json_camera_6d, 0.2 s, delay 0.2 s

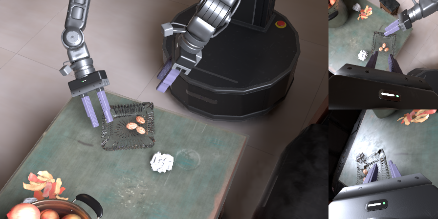R -189 34 1324, 33 94 3, -90 31 31, 38. L -5 -76 1196, -46 60 65, 2 -72 69, 36. Camera 1543, -5 -62 -78
{"right": {"position": [-0.189, 0.034, 1.324], "rotation": [-0.279, 0.129, -0.952, -0.901, 0.307, 0.305], "gripper": 0.038}, "left": {"position": [-0.005, -0.076, 1.196], "rotation": [-0.885, -0.337, -0.321, 0.025, -0.723, 0.691], "gripper": 0.036}}

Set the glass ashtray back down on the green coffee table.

{"right": {"position": [-0.211, -0.041, 1.297], "rotation": [-0.277, 0.129, -0.952, -0.901, 0.309, 0.304], "gripper": 0.038}, "left": {"position": [-0.005, -0.077, 1.196], "rotation": [-0.885, -0.338, -0.321, 0.025, -0.722, 0.692], "gripper": 0.036}}
